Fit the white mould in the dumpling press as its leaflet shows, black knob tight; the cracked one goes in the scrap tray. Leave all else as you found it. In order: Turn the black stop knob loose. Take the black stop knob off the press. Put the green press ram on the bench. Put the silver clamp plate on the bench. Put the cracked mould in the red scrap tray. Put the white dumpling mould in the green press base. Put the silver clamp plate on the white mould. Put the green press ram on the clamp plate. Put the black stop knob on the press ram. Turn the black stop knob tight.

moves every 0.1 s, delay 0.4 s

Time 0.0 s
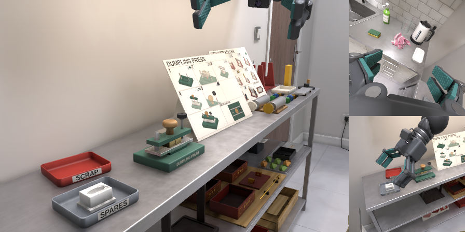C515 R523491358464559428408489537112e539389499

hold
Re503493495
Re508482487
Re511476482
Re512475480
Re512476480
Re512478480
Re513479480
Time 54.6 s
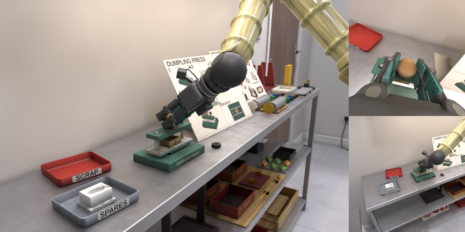C515 R497553475437563545558500581041e585453535

R486498520
R480513530
R477520537
R476523539
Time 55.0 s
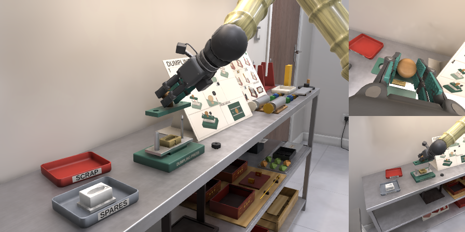C515 R496538476437563545558500581041e595448537

R476524540
R476524539
R476524539501501501500
R476524539
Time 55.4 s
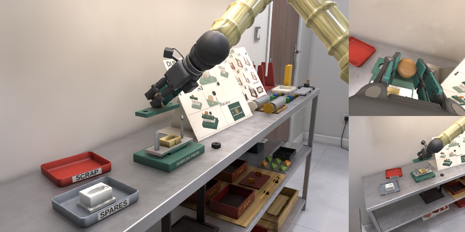C515 R487544490437563545559500581041e594454544

R477526537
R482530529
R488534520
R494530510
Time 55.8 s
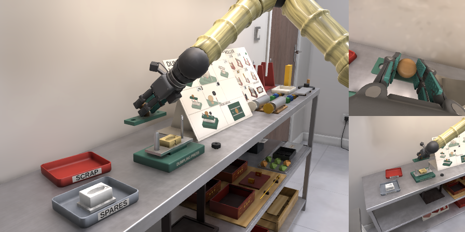C515 R476555507437563546559500581041e591463552

R499523502
R501515499
R501509499
R501504499
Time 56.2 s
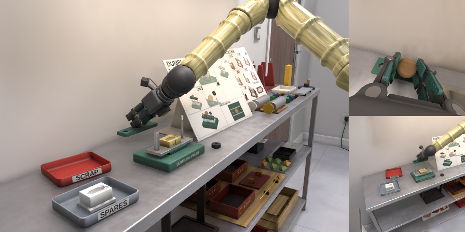C515 R468569519437562547559500580041e586472557

hold
hold
R500502499500500500514
hold
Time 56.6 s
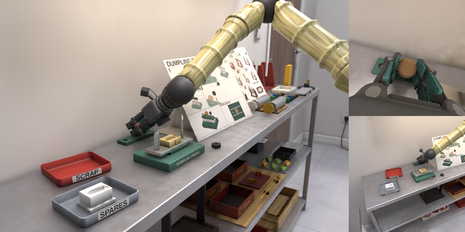C515 R468575519437562547559500581041e583476558

hold
hold
hold
hold
R505493496
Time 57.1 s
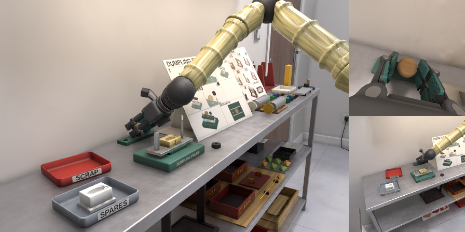C515 R468576519437562546559500581055e582477558

R510486492
R515478487500498499500
R518475484500496497500
R516478483500491494500
R512484482501486490500
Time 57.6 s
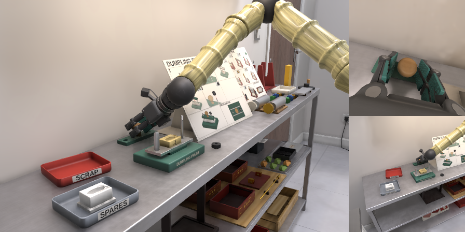C515 R469575519437562546559500581055e583476558

R510489481502482487500
R509490480502479486500
R509491480502479486500e514495503
R509493481501479486500
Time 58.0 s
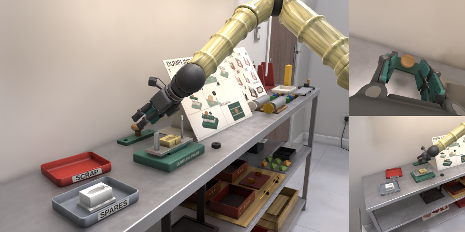C515 R476565512436565542553497585055e591470558

R509495481501479485500
R509495481501479486521
R510497480502479486500
R510499480502479486500
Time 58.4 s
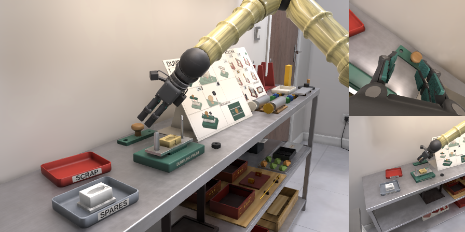C515 R480561504440576527525486596055e597466559

R510500480501479485500
R510500480501479485500
R510500481502479485500
R510501480502478485500
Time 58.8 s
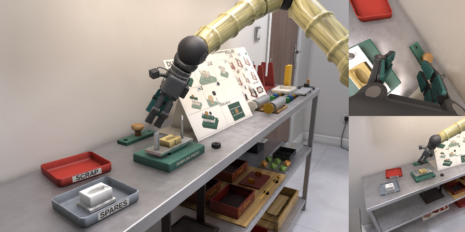C515 R485559496452587512490481598076e599465559

R510500479502478485500
R511500480502478485500
R510500482501480486500
R508501484501483487500
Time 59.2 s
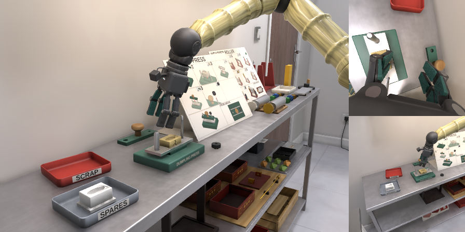C515 R490559487469595503456484588076e595468559

R506500488501487491500
R504500493501492494500
R502500497
R500501499500499499500
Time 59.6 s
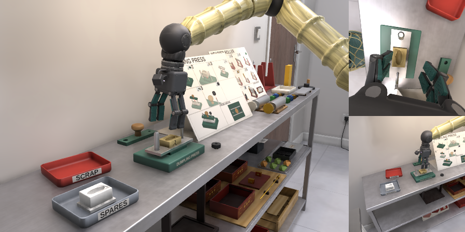C515 R494559479490600499428494569076e587471557

hold
hold
hold
hold
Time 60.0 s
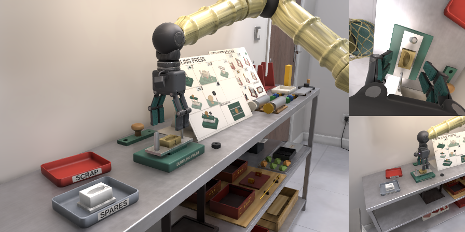C515 R496559476500600500419500559076e582472554

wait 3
R501510499500500500494
R501520499
R501525500
R500524500
R500520500
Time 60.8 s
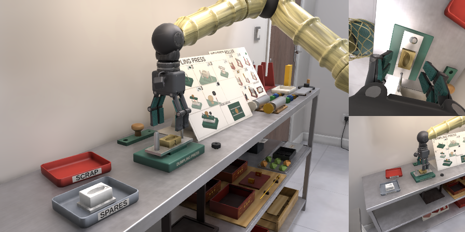C515 R496559476500600500419500558076e582472554

R500516500
R500509500
hold
hold
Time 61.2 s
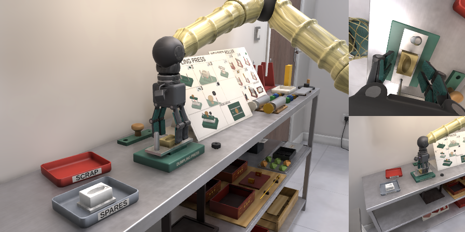C515 R496567476500600500419500558070e579475555

R501499499500500500460
R500500499500500500460
R500500499500500500460
R500501499500500500460
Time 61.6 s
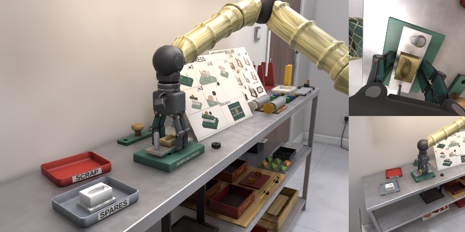C515 R496573476500600500419500558070e578477555

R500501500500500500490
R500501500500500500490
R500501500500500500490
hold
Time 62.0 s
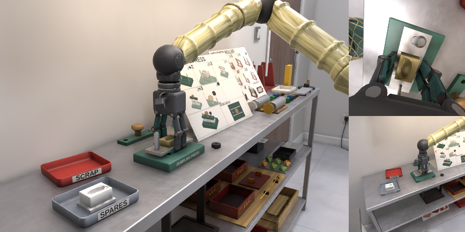C515 R496573475500600500419500559057e578477555

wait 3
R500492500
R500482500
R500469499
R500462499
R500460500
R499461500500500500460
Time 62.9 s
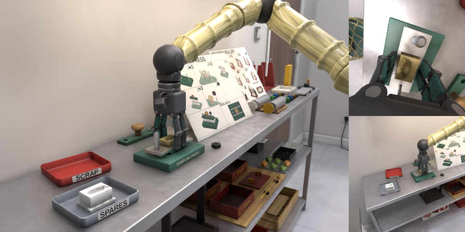C515 R496572476500600500419500559057e579476555

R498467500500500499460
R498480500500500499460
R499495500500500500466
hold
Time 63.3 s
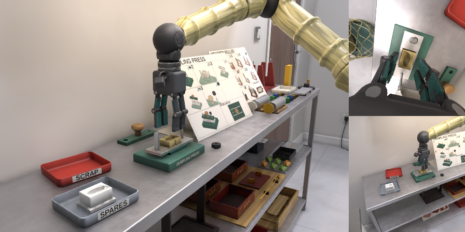C515 R496557475499600500419500559047e583471554

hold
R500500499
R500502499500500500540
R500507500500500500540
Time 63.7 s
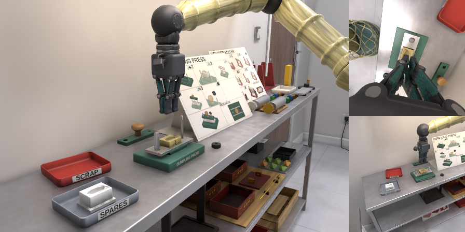C515 R496547475500600499419500559004e585469553

R501514500500500500540
R501522499500500500540
R501524498500500500534
R501518499
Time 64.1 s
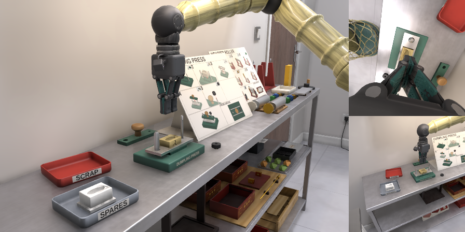C515 R496548476500600500419500559001e585469554

R501510499
R501505500
hold
hold
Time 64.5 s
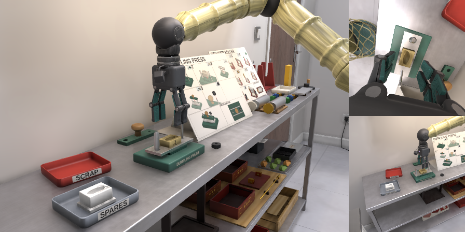C515 R496556475500600500419500559076e583471554

hold
R501509499501500500494
R501518499
R500524499
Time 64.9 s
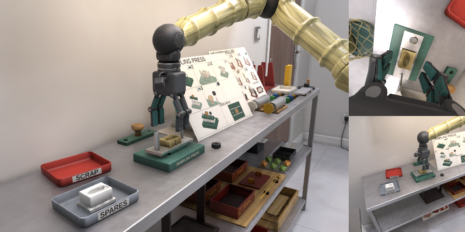C515 R496559476500600500419500559076e582472554

R500524500
R501520500
R501515500
R500508500
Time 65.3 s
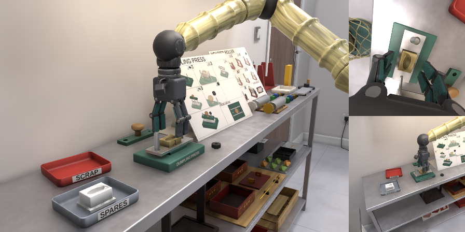C515 R496565475500600500419500559070e581473554

R500502499
hold
R500499499500500500460
R500500500500500500460
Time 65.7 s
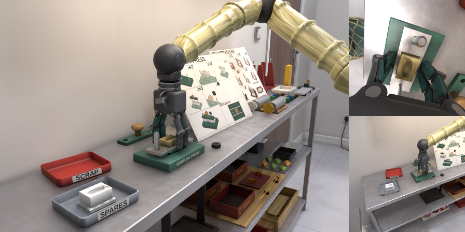C515 R497573476500600500419500559070e578476554

R500500500500500500460
R500500500500500500460
R500500500500500500490
R500500500500500500490
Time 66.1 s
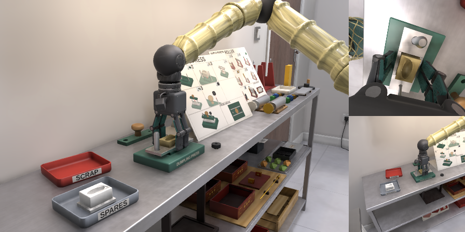C515 R496573475500600500419500559065e578476554

R500500500500500500490
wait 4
R500491499
R500481499
R500469500
R500463500
R500460499
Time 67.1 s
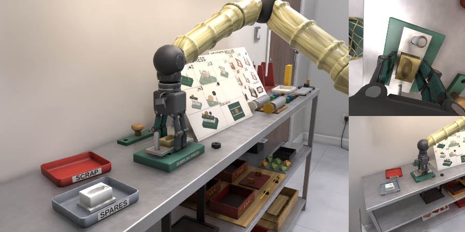C515 R497573475500600500419500559057e578476554

R500460499
R498464500
R494471502
R485488504
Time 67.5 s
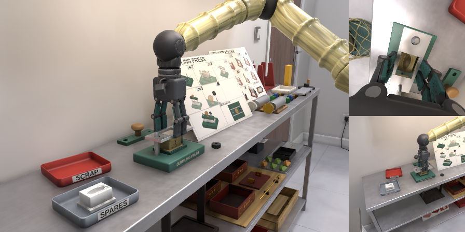C515 R496563475500600500419499559057e582473554

R476503508
R467517512
R462524514
R461529513
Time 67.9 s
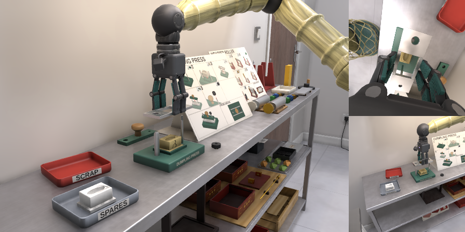C515 R496546476500600500419500558057e585468553

R463531512
R466535511
R471538511500501501500
R480539507
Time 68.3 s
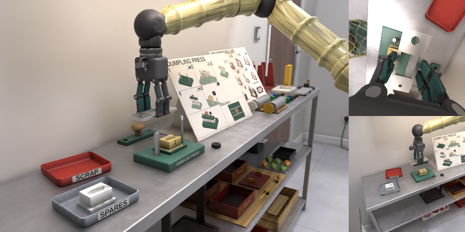C515 R482551480501600500419500559057e577473550

R490538504
R497530501
R500522500
R501515499
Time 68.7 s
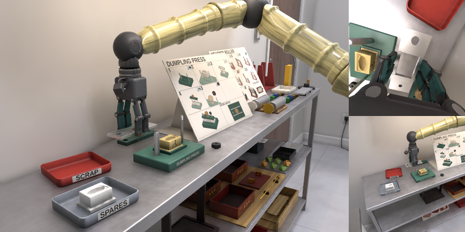C515 R467566485501600500419501559057e566482548

R501510499
hold
hold
R500502500500500500512
